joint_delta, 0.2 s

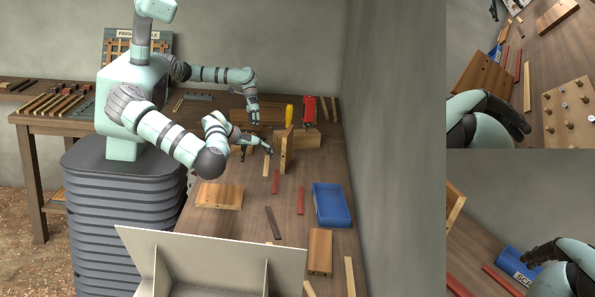R joints 68 36 -75 126 45 -107 135, 439 16 144, 26 25 -93, 96 5 28, 81, tips 13 -11 103, 18 88 104, 3 90 105. L joints -2 71 8 99 128 -82 -37, 386 435 101, 1 -2 -100, -50 87 -2, 17, tips 13 -25 104, 17 -54 105, 4 -54 105. Torso joints 237. Base. Camera 549 -1581 893, -13 90 -41, 99 15 2

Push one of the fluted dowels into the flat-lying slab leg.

Rt500500500i500501500m500500500 L502489492495489504492501t500501500i500500500m500500500 B500500500
